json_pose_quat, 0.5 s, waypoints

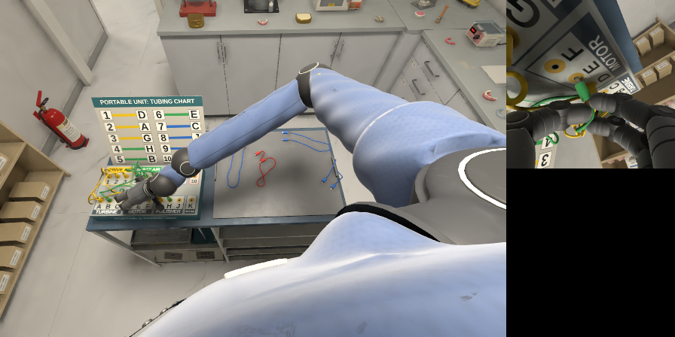R 653 213 96, 47 57 -67, -47 81 36, 0, tips 0 -10 158, 15 8 160, -15 4 160. Base. Head -25 58. Camera 119 -33 900, 47 -22 -85, -43 -90 0
{"arm": {"position": [0.653, 0.213, 0.096], "rotation": [0.311, -0.171, 0.899, 0.258], "gripper": 0.000, "thumb": [0.000, -0.010, 0.158], "index": [0.015, 0.008, 0.160], "middle": [-0.015, 0.004, 0.160]}, "base": [0.000, 0.000, 0.000], "head": [-0.441, 1.017]}

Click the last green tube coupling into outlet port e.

{"arm": {"position": [0.646, 0.203, 0.096], "rotation": [0.311, -0.172, 0.899, 0.257], "thumb": [0.000, 0.001, 0.151], "index": [0.015, -0.003, 0.154], "middle": [-0.015, -0.004, 0.155]}, "head": [-0.439, 1.017]}
